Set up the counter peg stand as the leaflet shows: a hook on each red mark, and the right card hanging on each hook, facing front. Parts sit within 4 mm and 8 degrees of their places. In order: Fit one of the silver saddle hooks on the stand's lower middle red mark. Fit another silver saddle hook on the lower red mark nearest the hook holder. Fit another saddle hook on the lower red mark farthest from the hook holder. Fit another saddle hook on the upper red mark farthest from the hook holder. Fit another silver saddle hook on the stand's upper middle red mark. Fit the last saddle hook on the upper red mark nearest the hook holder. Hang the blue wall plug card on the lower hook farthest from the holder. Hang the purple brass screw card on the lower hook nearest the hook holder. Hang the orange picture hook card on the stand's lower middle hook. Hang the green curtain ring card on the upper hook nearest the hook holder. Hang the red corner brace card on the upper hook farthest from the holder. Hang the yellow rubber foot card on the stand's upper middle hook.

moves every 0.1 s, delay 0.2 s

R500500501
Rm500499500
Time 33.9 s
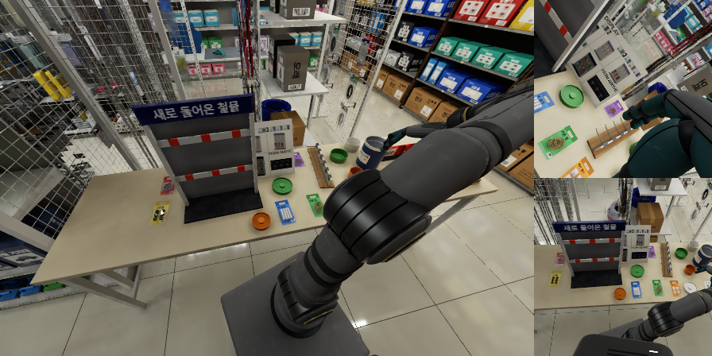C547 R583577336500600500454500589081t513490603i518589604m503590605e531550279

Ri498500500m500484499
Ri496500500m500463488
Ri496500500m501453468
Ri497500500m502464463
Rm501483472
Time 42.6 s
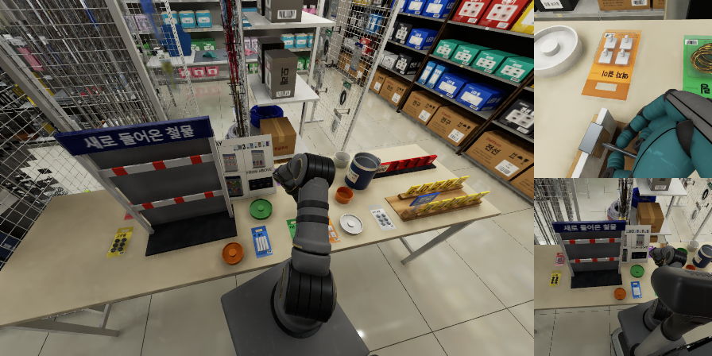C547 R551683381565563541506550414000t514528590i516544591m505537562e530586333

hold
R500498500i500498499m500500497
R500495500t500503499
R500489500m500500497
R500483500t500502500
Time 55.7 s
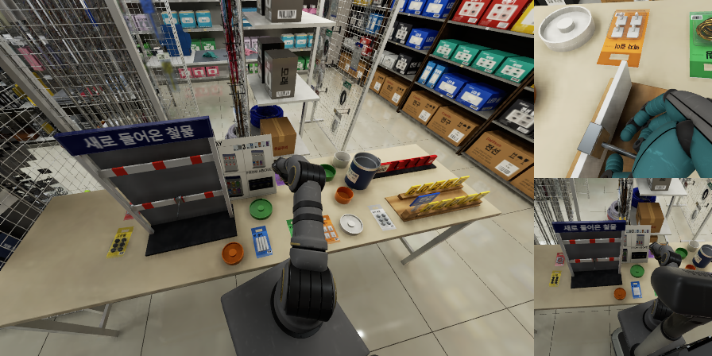C547 R550684394566563542506550414008t514524591i515554592m505537562e528596337

Rt500505500i500495500
hold
Ri500495500
Rt500497500i501495500
Ri501495500
Ri501495500
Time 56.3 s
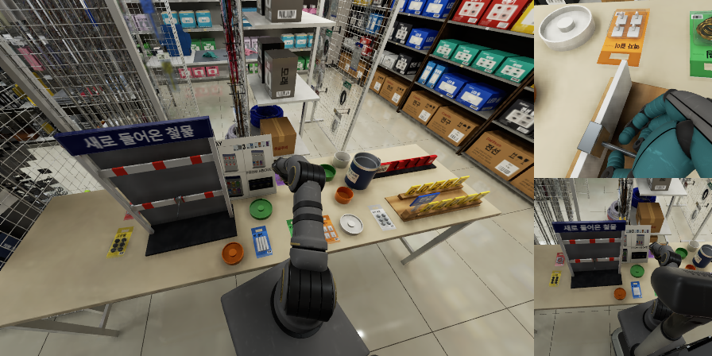C547 R550684394566563542506550414003t514528591i515550592m505537562e528596337

Rt500499500
Rt500503499i500498499m500500499
Rt500506498i500497498m500500497
Rt501506498
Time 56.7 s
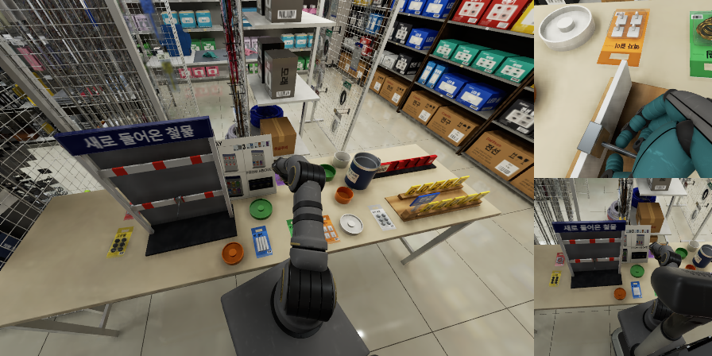C547 R550684394566563542506550414003t514525591i516544592m505537562e528596337

Ri501497499m500500497
Rt501504499m500500497
R500498500i500497499
R500496500t500505499i500497499m500500497
R500492500t500505498
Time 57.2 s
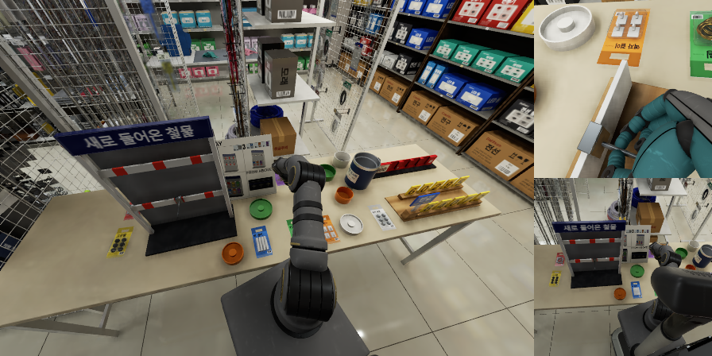C547 R550684394566563542506550414000t515528590i517542591m505538559e528596337

R500486500m500500498
R500481500i501496498m500500498
R501477500m500500498
R501479500
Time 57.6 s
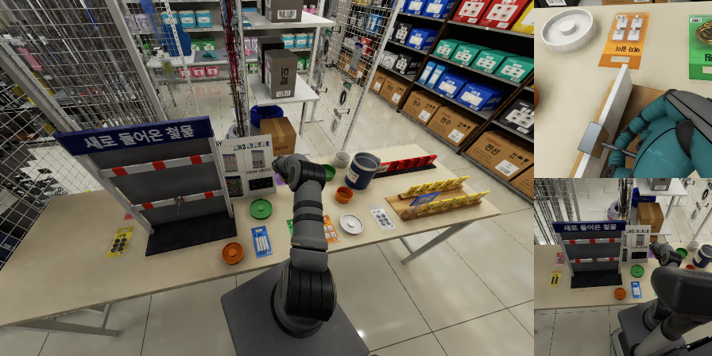C547 R550681394566563542506550414000t514529590i516542591m505538556e528595336

hold
hold
hold
R493490498500497501500
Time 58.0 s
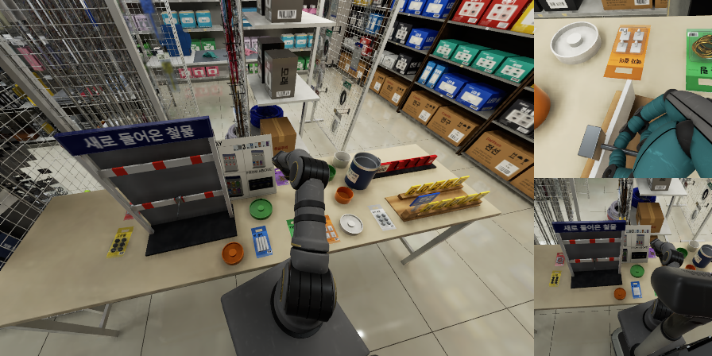C547 R551674394566563542506550414000t514529590i517542591m505538554e528590335

R485481495500493503500
R473477491499487504500
R464480486499481505500
R453481481499475506500
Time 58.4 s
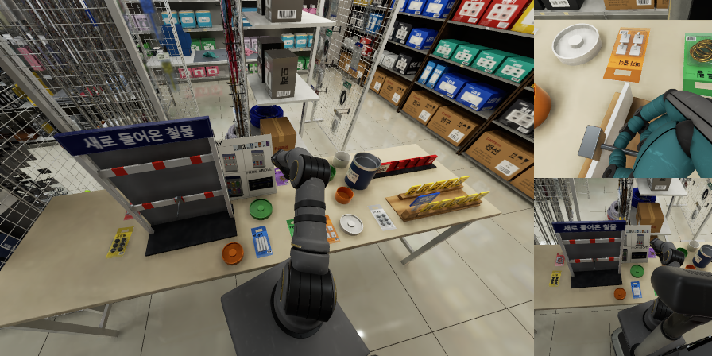C547 R547670393562564545510551414000t514529590i517542591m505538554e528584332

R445479476499471507500e495460470
R440474472499468507500
R440471470500468506500
R440469467500468504500
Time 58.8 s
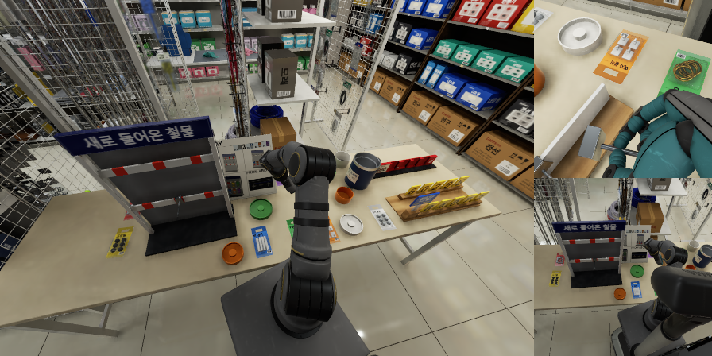C547 R529663387540569561533552421000t514529590i517542591m505538554e525569321

R441469466501468502500
R441471464501469501500
R441474462501469500500
R441477460501469499500
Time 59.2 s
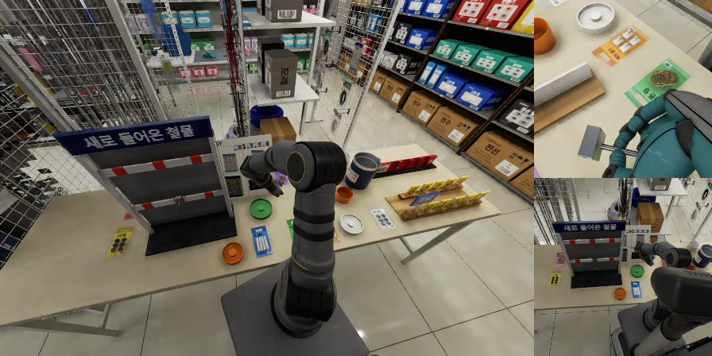C547 R509653377513569571556554437000t514529590i517542591m505538554e522559310

R441480459502469498500
R440484459503469498500
R440486460503469498500
R439489464502470498500t502504499
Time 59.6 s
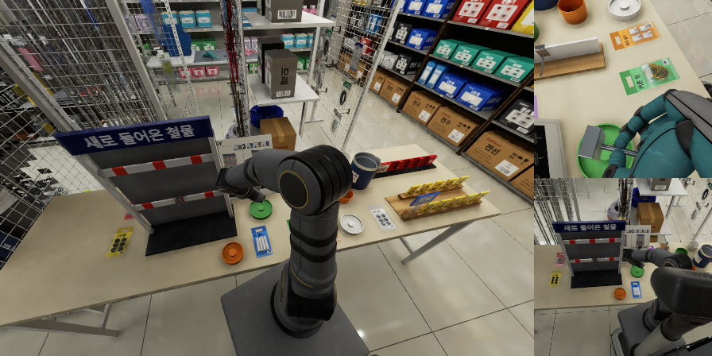C547 R484644361482567572578554469000t514529590i517542591m505538554e516551291

R440491469502471497500
R443493479502473498500
R449496490502477498500e493505521
R461499504502483499500e493508528
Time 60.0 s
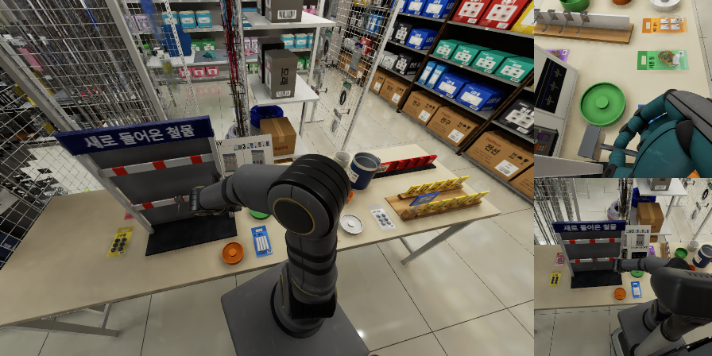C547 R462640348459566563586552501000t515529591i517542591m505538554e513551288

R474502515501490500500
R487502515501495500500
hold
hold
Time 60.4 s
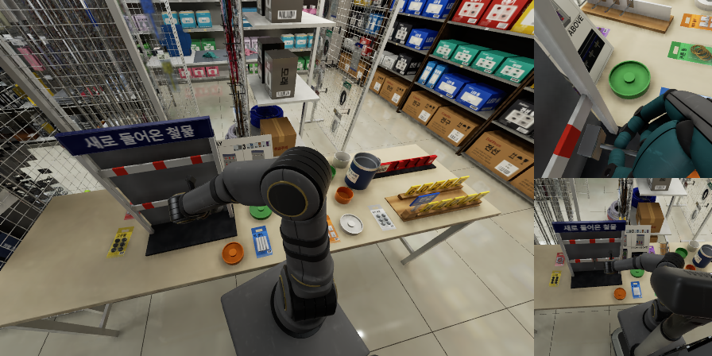C547 R448640348449566555585550519000t515529591i517542592m505538554e511553296

hold
hold
hold
hold
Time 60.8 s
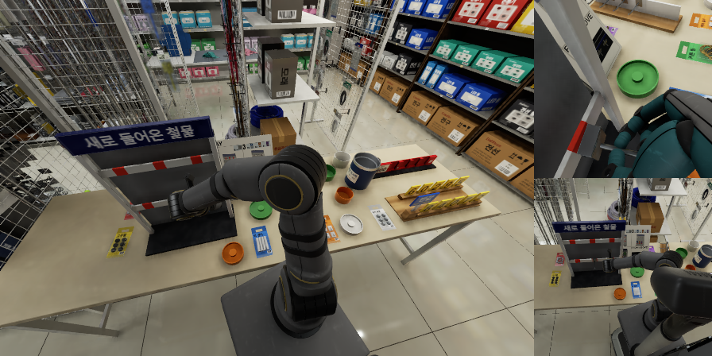C547 R447640350448565555584550520000t515529591i517542592m505538554e511554298

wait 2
R498501509497505500500
R497503516496509499500
R496504519496508499500
R497503515498504499500
R499501509
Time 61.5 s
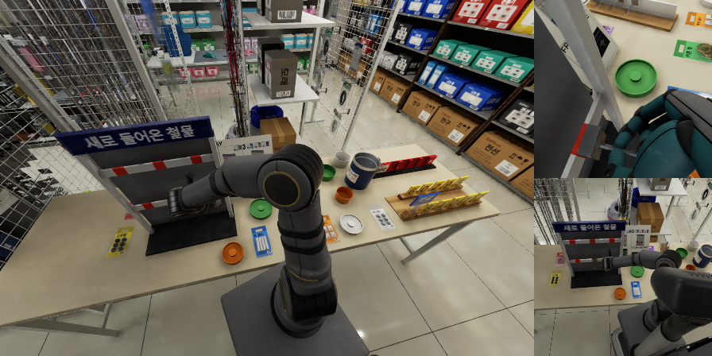C547 R447641352451567556585550515000t515529591i517542592m505538554e510556301

R500500504
hold
hold
hold
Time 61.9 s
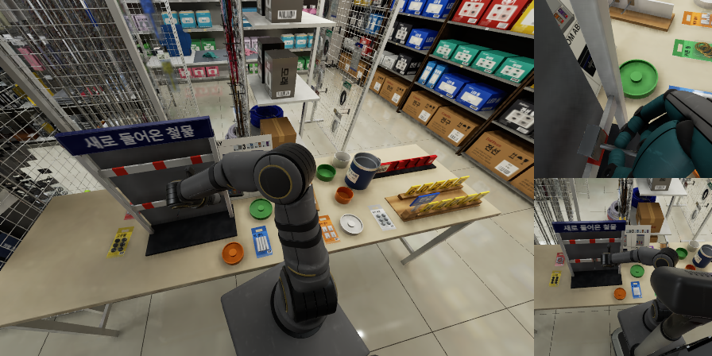C547 R446641356454568556586549511000t515529591i517542592m505538554e509558305

R500500501
R500502501
R500505501500501499500
R500508500
R500510500
R500512500
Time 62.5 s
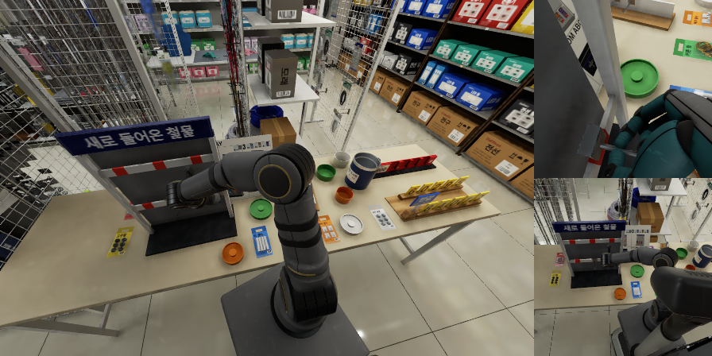C547 R446643356455569557587549510000t515529591i517542592m505538554e508559306

R501511500
R501509500
R501505500
hold
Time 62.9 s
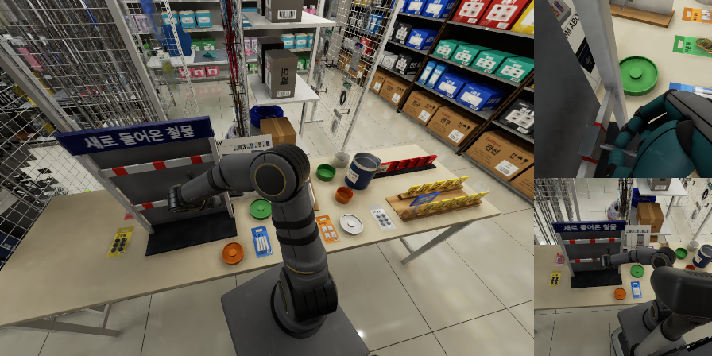C547 R446646356455569557587549510000t515529591i517542592m505538554e507560308

hold
hold
Rt501503499i500497498
Rt500501499i500499499
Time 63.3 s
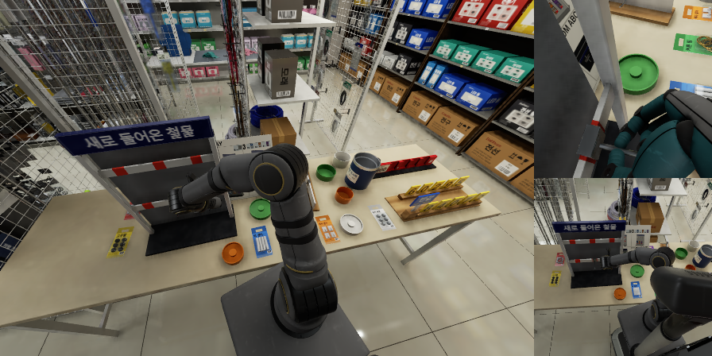C547 R446648356455569557587549510000t515528591i516543592m505538554e506560308

Rt500499500i500501500
Rt500499500i500501500
Rt500498500i500502500
Rt500497500i500502500
Rt500494500i500507500m500500501
Rt500494500i499511500m500499504
Rt500497500m500499506
Rt500501500i499505500m500498504
